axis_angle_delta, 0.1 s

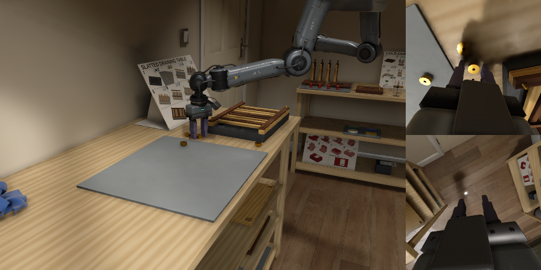R 408 -378 144, 29 -20 -94, -10 -98 18, 40. L 395 502 16, 0 0 -100, -28 -96 0, 40. Base. Camera -403 1560 469, 56 -76 -32, -80 -59 0

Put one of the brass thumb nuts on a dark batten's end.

left position: 0.0 0.0 0.0; gripper: 0.0
base: 0.0 0.0 0.0
